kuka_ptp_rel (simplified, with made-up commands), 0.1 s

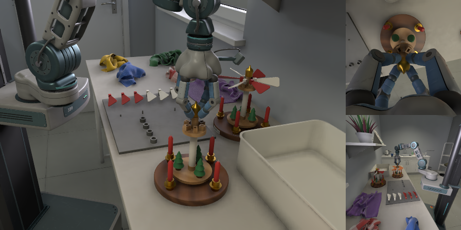R joints 35 -26 24 83 2 73 111, 616 -164 229, 0 -1 -100, -52 -86 1, 20, tips 0 -19 157, 20 0 157, 0 20 157, -19 0 157. Torso joints 581. Base. Camera 683 -854 563, -16 88 -45, 98 19 3

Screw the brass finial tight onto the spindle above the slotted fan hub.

PTP_REL {A1 -1.35, A2 1.76, A3 -0.02, A4 0.09, A5 -0.05, A6 0.15, A7 10.86}
GRIP(4.8)
